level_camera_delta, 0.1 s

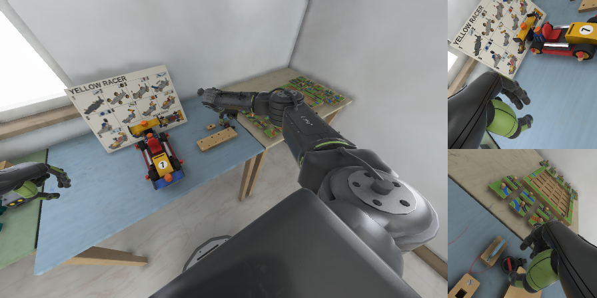R 20 536 622, 1 100 5, 75 -5 66, 26, tips 15 18 125, 15 75 125, 6 43 74, -10 40 66, -21 39 59. L -469 407 175, -1 100 0, -4 0 -100, 16, tips 15 -32 124, 24 -62 125, 6 -62 125, -10 -40 66, -22 -39 60. Base. Camera 589, 0 78 62, 100 0 0

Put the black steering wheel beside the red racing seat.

R498520501500503499502t500500500i500502500m500500501r500500500l500500500 L499500500500500500499t500500500i500500500m500500500r500500499l500500499 B500500500
